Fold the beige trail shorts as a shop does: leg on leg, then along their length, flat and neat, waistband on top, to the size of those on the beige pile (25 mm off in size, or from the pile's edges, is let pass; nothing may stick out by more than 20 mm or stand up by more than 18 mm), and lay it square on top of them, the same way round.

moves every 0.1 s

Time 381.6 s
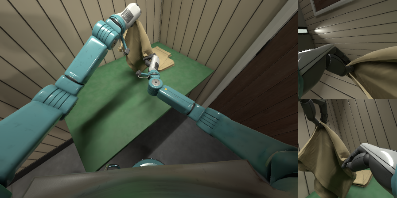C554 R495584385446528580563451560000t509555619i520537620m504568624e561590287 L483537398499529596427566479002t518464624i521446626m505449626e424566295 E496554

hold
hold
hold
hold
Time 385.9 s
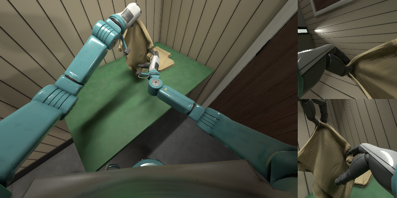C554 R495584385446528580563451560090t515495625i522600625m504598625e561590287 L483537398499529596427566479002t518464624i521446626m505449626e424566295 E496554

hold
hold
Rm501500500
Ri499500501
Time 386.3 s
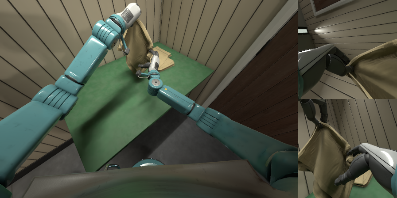C554 R495584385446528580563451560089t515494625i521600625m504598625e561590287 L483537398499529596427566479002t518464624i521446626m505449626e424566295 E496554

Rm500501500
hold
hold
hold
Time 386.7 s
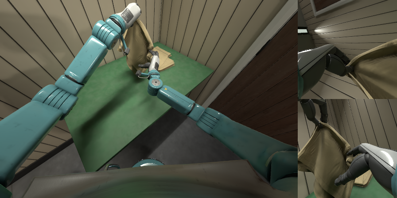C554 R495584385446528580563451560090t515494625i521600626m504599625e561590287 L483537398499529596427566479002t518464624i521446626m505449626e424566295 E496554

Ri500499500m501501500
hold
Ri500499499
hold
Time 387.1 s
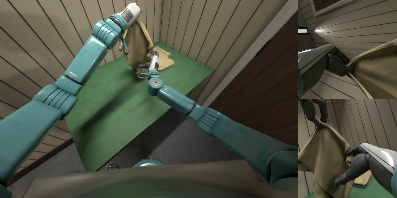C554 R495584385446528580563451560089t515494625i521599626m504599625e561590287 L483537398499529596427566479002t518464624i521446626m505449626e424566295 E496554

hold
Rm500501500
hold
hold
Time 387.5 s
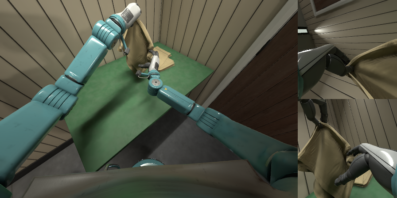C554 R495584385446528580563451560090t515494625i521599625m504599625e561590287 L483537398499529596427566479002t518464624i521446626m505449626e424566295 E496554

hold
Ri499501500
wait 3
Ri500500501m500499500
Rt500499500i499501500m500491500
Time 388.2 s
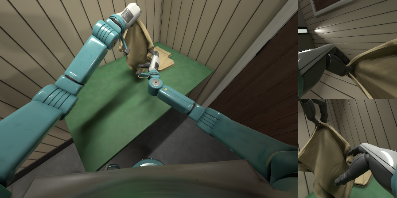C554 R495584385446528580563451560090t515494625i521600625m504600625e561590287 L483537398499529596427566479002t518464624i521446626m505449626e424566295 E496554

Rt500497499i497503499m500467490
Rt500495499i495505499m502449468
Rt500494498i495506498m503454453
Rt501496499m503475460
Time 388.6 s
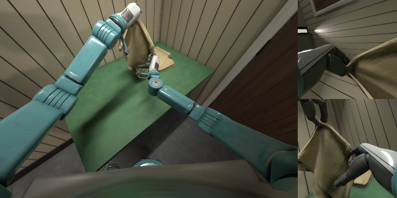C554 R495584385446528580563451560071t515489623i516605624m506547588e561590287 L483537398499529596427566479002t518464624i521446626m505449626e424566295 E496554

hold
Rm500499492
hold
hold
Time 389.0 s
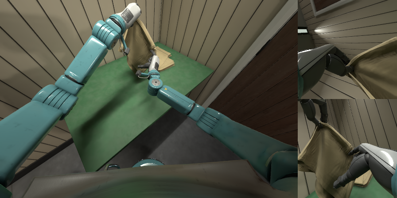C554 R495584385446528580563451560072t515488623i515605623m506544575e561590287 L483537398499529596427566479002t518464624i521446626m505449626e424566295 E496554

hold
hold
hold
hold
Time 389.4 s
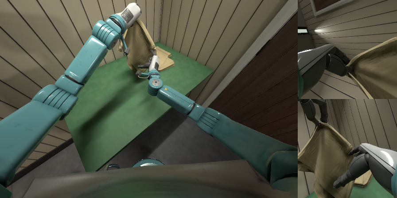C554 R495584385446528580563451560072t515488623i515605623m506544574e561590287 L483537398499529596427566479002t518464624i521446626m505449626e424566295 E496554

hold
hold
hold
hold
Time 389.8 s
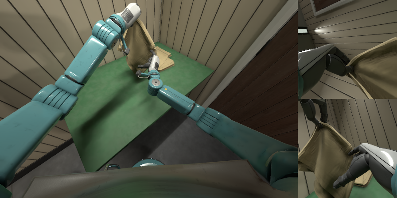C554 R495584385446528580563451560072t515488623i515605623m506544574e561590287 L483537398499529596427566479002t518464624i521446626m505449626e424566295 E496554

hold
hold
hold
hold
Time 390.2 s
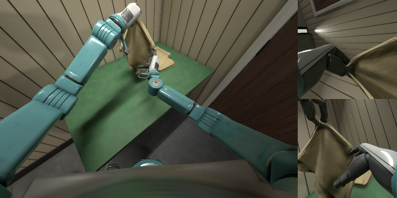C554 R495584385446528580563451560072t515488623i515605623m506544574e561590287 L483537398499529596427566479002t518464624i521446626m505449626e424566295 E496554

hold
hold
hold
hold
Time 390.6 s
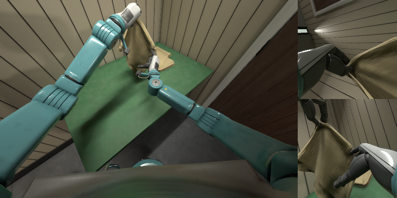C554 R495584385446528580563451560072t515488623i515605623m506544574e561590287 L483537398499529596427566479002t518464624i521446626m505449626e424566295 E496554

hold
hold
hold
hold
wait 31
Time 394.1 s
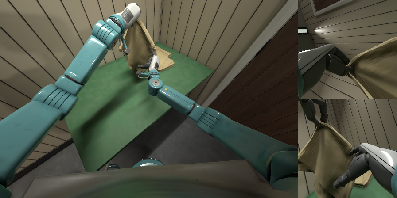C554 R495584385446528580563451560072t515488623i515605623m506544574e561590287 L483537398499529596427566479002t518464624i521446626m505449626e424566295 E496554

R506500493498500503500e509502498
R511500485496500507500
R514500483495500508500
R514499485495500508500
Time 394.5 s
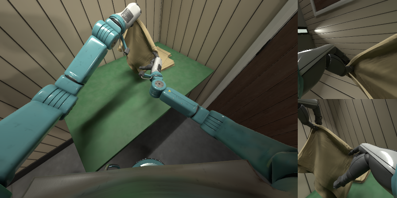C554 R498584380444527578567459562072t515488623i515605623m506544574e566592284 L483537398499529596427566479002t518464624i521446626m505449626e424566295 E496554

R513500487495501507500
R512500488495501507500
R513501491495501508500
R514502493494501509500
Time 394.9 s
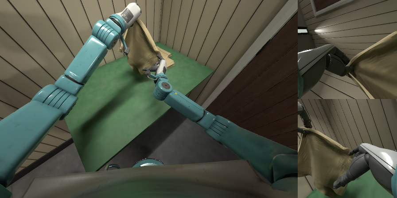C554 R504584375442527577571471564072t515488623i515605623m506544574e571595280 L483537398499529596427566479002t518464624i521446626m505449626e424566295 E496554

R516504497494500509500e513501495
R518506500494500509500e514500496
R521507503495501509500e514500496
R522508506495501508500
